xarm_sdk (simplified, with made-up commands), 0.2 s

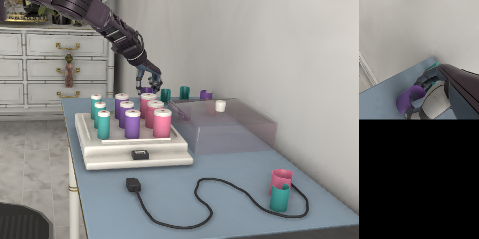R 563 -134 39, 0 1 -100, 94 35 0, 38, tips 12 10 105, 20 61 106, 5 61 106, -8 34 55, -18 33 50. Base. Camera 249 -1611 418, 27 92 -30, 96 -26 7
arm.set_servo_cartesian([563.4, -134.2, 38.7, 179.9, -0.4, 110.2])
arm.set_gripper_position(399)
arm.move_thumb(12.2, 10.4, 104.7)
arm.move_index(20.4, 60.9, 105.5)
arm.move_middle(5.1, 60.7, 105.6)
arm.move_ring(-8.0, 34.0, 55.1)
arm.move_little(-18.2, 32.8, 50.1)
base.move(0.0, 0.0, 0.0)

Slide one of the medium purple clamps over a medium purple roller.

arm.set_servo_cartesian([562.4, -136.9, 47.5, 179.9, -0.1, 109.9])
arm.set_gripper_position(214)
arm.move_thumb(14.2, 29.7, 101.7)
arm.move_index(19.4, 54.4, 104.0)
arm.move_middle(5.1, 54.1, 103.1)
arm.move_ring(-8.0, 34.0, 53.1)
arm.move_little(-17.6, 32.8, 48.7)
base.move(0.0, -0.1, 0.0)
